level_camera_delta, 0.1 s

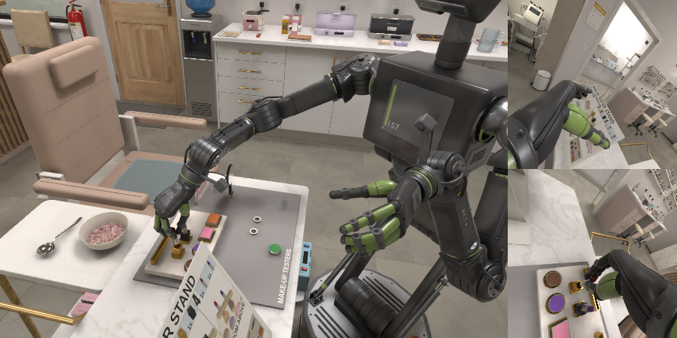R -191 620 628, -4 100 0, -79 -3 -61, 3, tips 15 38 124, 24 54 125, 6 59 125, -10 43 56, -22 42 51. L 151 359 414, -96 29 2, 7 17 98, 96, tips 15 12 123, 21 -106 124, 4 -106 125, -13 -107 122, -28 -104 102. Base. Camera 738, 1 56 83, 100 -2 0

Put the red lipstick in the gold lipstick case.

R500502501500500500497t502521491i498492497m499487493r500499500l501500500 L500500500500500500500 B500500500
